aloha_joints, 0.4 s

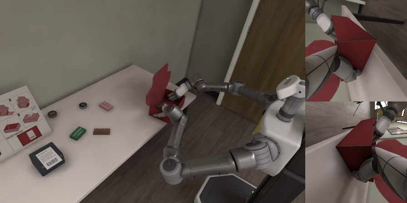R joints 50 49 -45 108 60 -51 -47, 733 -134 803, 69 0 -72, -5 100 -4, 3, tips 17 43 133, 24 62 134, 7 63 135, -11 64 131. L joints 52 46 -55 115 31 -59 -18, 712 105 806, 72 22 -65, -20 97 10, 4, tips 17 -40 132, 24 -60 135, 6 -60 135, -11 -59 131. Torso joints 534. Base. Camera 182 1006 1748, 41 -66 -62, -81 -59 9
[0.909, 0.798, -0.960, 2.008, 0.534, -1.029, -0.309, 0.03, 0.017, -0.040, 0.132, 0.024, -0.060, 0.135, 0.006, -0.060, 0.135, -0.011, -0.059, 0.131, 0.871, 0.851, -0.782, 1.891, 1.049, -0.886, -0.814, 0.03, 0.017, 0.043, 0.133, 0.024, 0.062, 0.134, 0.007, 0.063, 0.135, -0.011, 0.064, 0.131, 0.534, 0.000, 0.000, 0.000]

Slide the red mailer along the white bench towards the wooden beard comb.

[0.881, 0.862, -0.963, 2.056, 0.575, -0.946, -0.381, 0.00, 0.021, -0.076, 0.112, 0.021, -0.038, 0.124, 0.006, -0.048, 0.129, -0.011, -0.055, 0.129, 0.797, 0.836, -0.772, 2.026, 0.836, -0.954, -0.610, 0.00, 0.022, 0.080, 0.111, 0.021, 0.042, 0.125, 0.006, 0.052, 0.129, -0.011, 0.057, 0.129, 0.534, 0.000, 0.000, 0.000]
